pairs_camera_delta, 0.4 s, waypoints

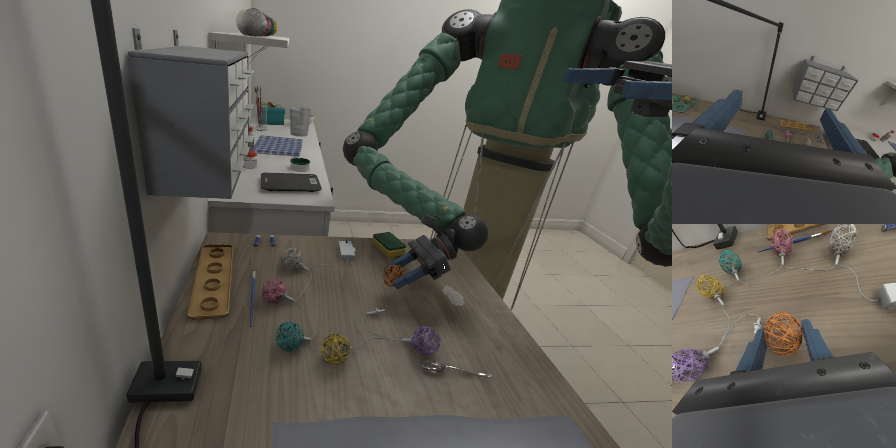R 140 126 892, -87 50 0, -25 -44 86, 48. L 377 -202 527, -100 2 -10, -9 -50 86, 110. Camera 557, 10 -89 -44

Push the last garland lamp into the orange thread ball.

R: position x=+12 y=+13 z=-37 rotation rx=+1.9 ry=+9.5 rz=-18.4 grip=-1 | L: position x=+0 y=+0 z=+0 rotation rx=-0.1 ry=+0.0 rz=+0.0
